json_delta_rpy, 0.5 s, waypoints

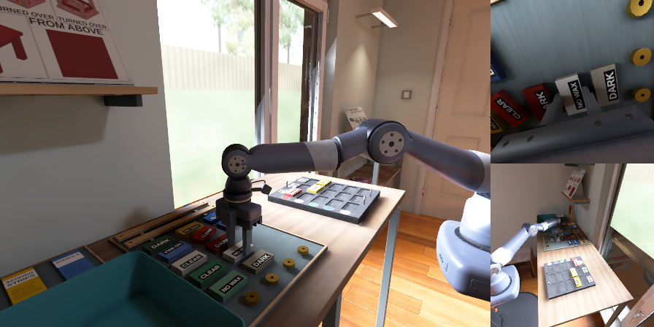R 628 383 30, 0 0 -100, -99 16 0, 39. Base. Camera 313 886 395, 49 -84 -24, -87 -50 -1

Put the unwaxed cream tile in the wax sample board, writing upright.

{"arm": {"position": {"x": -29.2, "y": -60.1, "z": 53.2}, "rotation": {"roll": 0.1, "pitch": -0.1, "yaw": 0.5}, "grip": 0.27}}
